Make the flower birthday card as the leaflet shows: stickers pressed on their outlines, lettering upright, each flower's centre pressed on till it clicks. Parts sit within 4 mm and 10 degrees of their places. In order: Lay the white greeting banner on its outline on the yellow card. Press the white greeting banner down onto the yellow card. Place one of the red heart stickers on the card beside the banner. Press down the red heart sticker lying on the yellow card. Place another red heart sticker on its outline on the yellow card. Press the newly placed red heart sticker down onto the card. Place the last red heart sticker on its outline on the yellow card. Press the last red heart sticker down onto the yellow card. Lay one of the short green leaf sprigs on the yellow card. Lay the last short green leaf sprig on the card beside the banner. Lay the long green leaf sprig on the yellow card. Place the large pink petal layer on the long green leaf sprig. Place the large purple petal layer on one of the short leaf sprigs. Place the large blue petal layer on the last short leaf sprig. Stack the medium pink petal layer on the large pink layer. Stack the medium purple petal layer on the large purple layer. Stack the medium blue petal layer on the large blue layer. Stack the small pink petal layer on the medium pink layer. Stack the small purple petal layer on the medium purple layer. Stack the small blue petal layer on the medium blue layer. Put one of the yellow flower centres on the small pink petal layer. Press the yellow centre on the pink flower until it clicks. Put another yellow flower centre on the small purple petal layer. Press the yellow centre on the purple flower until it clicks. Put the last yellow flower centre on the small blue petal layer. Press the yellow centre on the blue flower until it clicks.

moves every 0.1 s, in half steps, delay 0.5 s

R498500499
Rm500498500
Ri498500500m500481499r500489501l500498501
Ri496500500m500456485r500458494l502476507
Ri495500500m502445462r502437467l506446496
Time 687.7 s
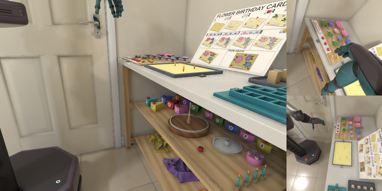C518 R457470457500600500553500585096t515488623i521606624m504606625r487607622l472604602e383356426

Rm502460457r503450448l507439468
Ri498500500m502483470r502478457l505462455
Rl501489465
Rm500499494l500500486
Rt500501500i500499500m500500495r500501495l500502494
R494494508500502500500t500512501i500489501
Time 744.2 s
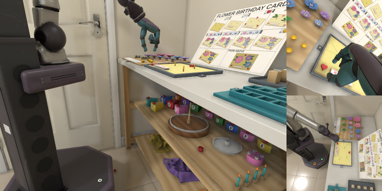C518 R504509455499600500595501531017t515525624i515570625m506544574r490540566l478539560e405409430

B470546501
R500500500 B473541500
B479533500
B485522500
B493510500
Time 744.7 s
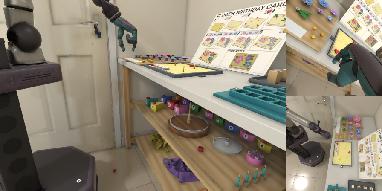C518 R473508455500600500595500531017t515525624i515570625m506544574r490540566l478539560e376409429

hold
hold
hold
hold
hold
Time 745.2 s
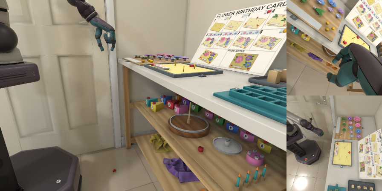C518 R454508454500600500595500531017t515525624i515570625m506544574r490540566l478539560e357409429

R500502500
R500506500e500508500
R500514500e500516500
R499522497e498524499
R499530497e500532500
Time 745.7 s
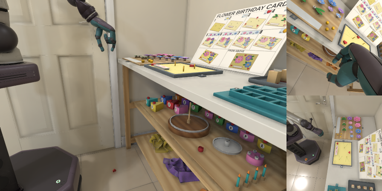C518 R455508454500600500595500531017t515525624i515570625m506544574r490540566l478539560e357409429

R498538499e500540500
R500546500e500546500
R500552500e502550501
R500560500e506552501
R500562500e507552499
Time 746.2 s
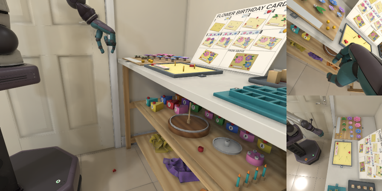C518 R455512454500600500595500531017t515525624i515570625m506544574r490540566l478539560e357412429

R500560500e505552498
R498554499e501552498
R499550497e498552499
R498550499e497552501
R500550500e499552502
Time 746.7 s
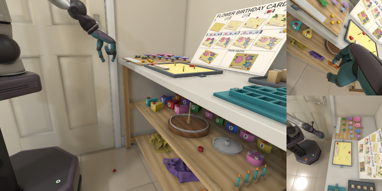C518 R455524454500600500595500531017t515525624i515570625m506544574r490540566l478539560e358423429

R500552500e500552500
R500550500e500552500
R501552498e500552500
R500550500e500552500
R500554500e500552500
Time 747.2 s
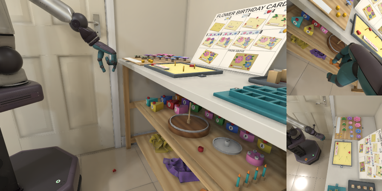C518 R455535454500600500595500531017t515525624i515570625m506544574r490540566l478539560e358434429

R498552499e500552500
R498552499e500552500
R499548497e498552499
R501552498e500552500
R500552500e500552500
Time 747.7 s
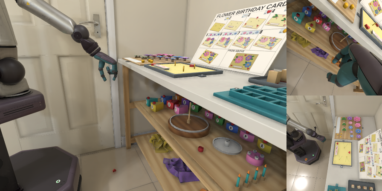C518 R455546454500600500595500531017t515525624i515570625m506544574r490540566l478539560e358445429

R499552502e500552500
R500550500e498552499
R501552498e500552500
R500552500e500552500
R500550500e499552502
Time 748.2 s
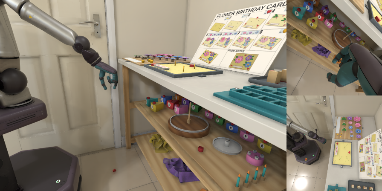C518 R455558454500600500595500531017t515525624i515570625m506544574r490540566l478539560e358456429

R498552499e500552500
R498550499e500552500
R498550499e498552499
R500550500e500552500
R500552500e500552500
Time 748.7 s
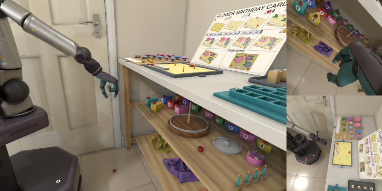C518 R455569454500600500595500531017t515525624i515570625m506544574r490540566l478539560e358468429

R500552500e500552500
R500552500e500552500
R500552500e500552500
R500550500e499552502
R501550498e497552501
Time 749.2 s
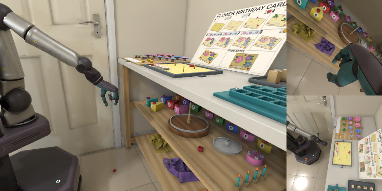C518 R455580454500600500595500531017t515525624i515570625m506544574r490540566l478539560e358479429

R501550498e498552499
R498552499e500552500
R498552499e500552500
R498552499e500552500
R500548500e498552499
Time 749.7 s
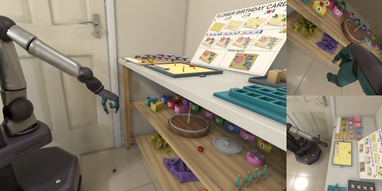C518 R455591454500600500595500531017t515525624i515570625m506544574r490540566l478539560e358490429

R500542500e495552502
R500534500e493548501
R500526500e493536501
R501518498e497524501
hold
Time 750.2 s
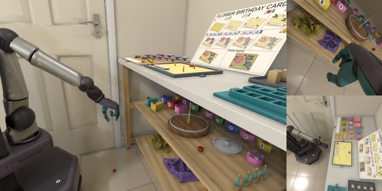C518 R455602454500600500595500531017t515525624i515570625m506544574r490540566l478539560e358501429

hold
hold
R497518507
R494538515
R489566526
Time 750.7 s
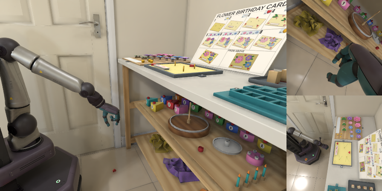C518 R455608454500600500595500531017t515525624i515570625m506544574r490540566l478539560e357509429

R483586534
R480600539
R479606543
R479612548
R478618549
R476624549
